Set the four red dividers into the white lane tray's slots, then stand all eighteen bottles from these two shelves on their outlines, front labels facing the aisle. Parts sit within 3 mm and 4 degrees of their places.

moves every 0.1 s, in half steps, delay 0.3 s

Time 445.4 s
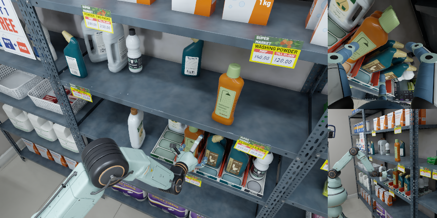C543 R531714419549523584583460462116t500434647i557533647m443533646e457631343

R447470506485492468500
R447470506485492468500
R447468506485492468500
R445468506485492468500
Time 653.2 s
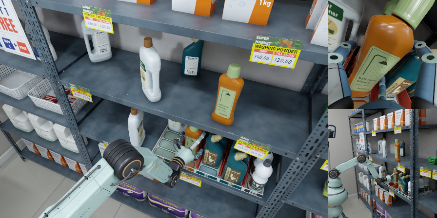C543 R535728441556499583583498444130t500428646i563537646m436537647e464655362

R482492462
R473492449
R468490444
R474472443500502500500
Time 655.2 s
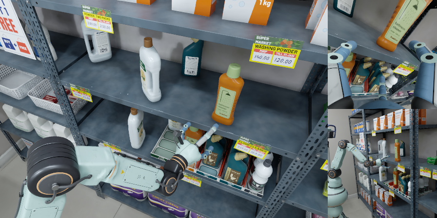C543 R534664398562499578578499438129t500429646i563537647m436537647e435609326

R527416495500504500500
R526438505502504502500
R521460510504504504500
R511482509
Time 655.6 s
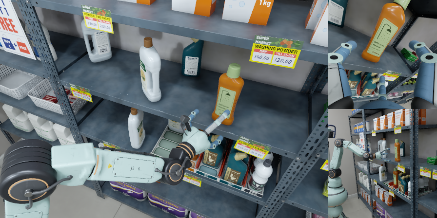C543 R539643393564500577577499436129t500429646i563537647m436537647e426605321

R504494504
hold
hold
hold
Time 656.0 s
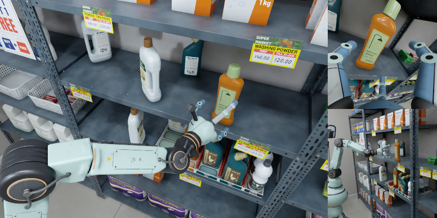C543 R543636395566500575575502434129t500429646i563537647m436537647e426605321

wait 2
R511500513500498502500
R521500530
R527500543500498500500
R531500548500496500500
R531500546
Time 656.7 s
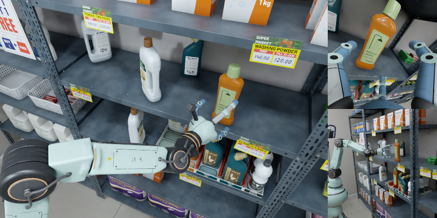C543 R544635396566500576575502434129t500429646i563537647m436537647e427605321

R532500542
R528500539
R526500535
R523498529500500500500
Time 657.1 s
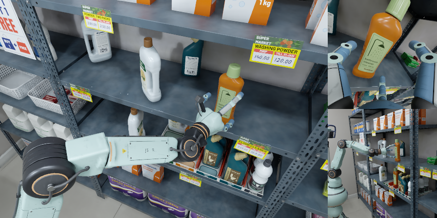C543 R551635406564501577577502436129t500429646i563537647m436537647e434609326

R520500522
R511500511
hold
hold
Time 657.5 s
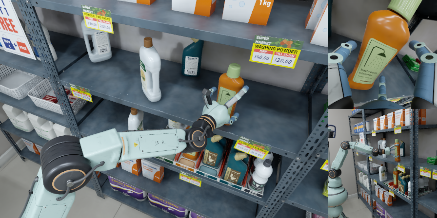C543 R557635414564501577577502436129t500429646i563537647m436537647e441613330

R500500500
Rt500507500i493495500m508495500
Rt500517502i485491502m515491502
Rt500517502i485491502m515491502
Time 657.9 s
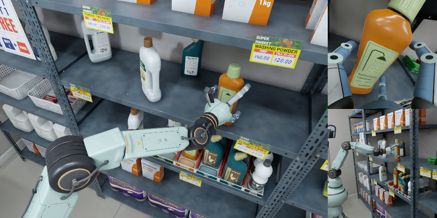C543 R558635415564501577577502436129t500429646i563537647m436537647e442614331

Rt500516500i487492500m514492500
Rt500516500i489493499m511493499
Rt500518499i488491499m512491499
Rt500522499i486488499m513488499
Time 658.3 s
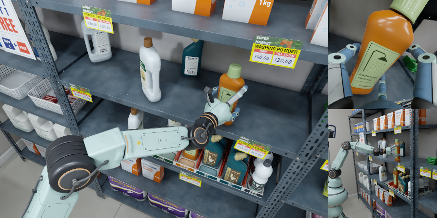C543 R558635415564501577577502436103t500440648i551530648m449530648e442614331

Rt500527497i485484498m515485498
Rt500531496i486483498m515483498
Rt500533496m514484498
hold
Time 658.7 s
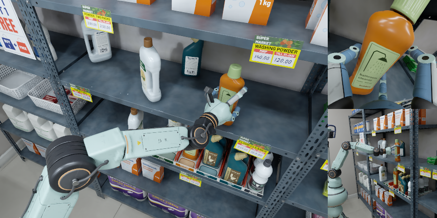C543 R558635415564501577577502436096t500442648i546530647m454530647e442614331

hold
R500498498
R500494498
R498488500
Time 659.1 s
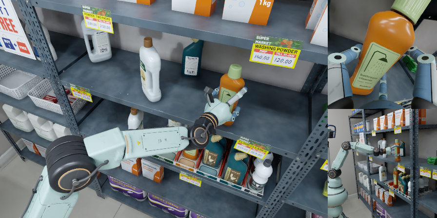C543 R558635415564501577577502436094t500444648i545530647m455530647e442614331

R496480500500500498500
R496472500
R496470500500500498500
R496478498502500498500
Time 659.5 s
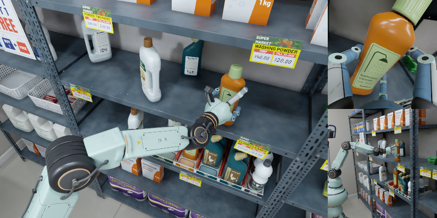C543 R558635415564501577577502436093t500445648i544531647m454530647e442614331

hold
hold
R500498500
R496498498
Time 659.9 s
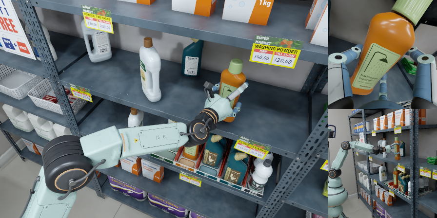C543 R557629415564499577577501436093t500445648i544531647m454530647e441613330

R484498482500498500500
R470500463500496500500
R456502443500496500500
R447508434500494500500
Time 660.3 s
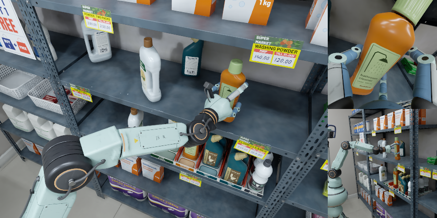C543 R557630415564499577577501436093t500445648i544531647m454530647e440613330

R448518440500494500500
R455532453500496500500
R461554470500496500500
R466572482500494500500
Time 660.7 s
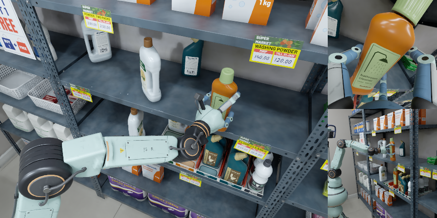C543 R547631402561499579579501439093t500445648i544531647m454530647e432608324

R470586495
R472598503498496502500
R473602511500494502500
R474602513
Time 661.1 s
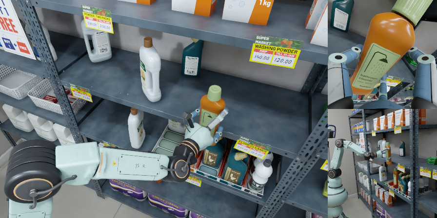C543 R538645396558499581581501442093t500445648i544531647m454530647e428606321

R476602514500496500500
R476600514
R478600514500496500500
R478600516500496500500
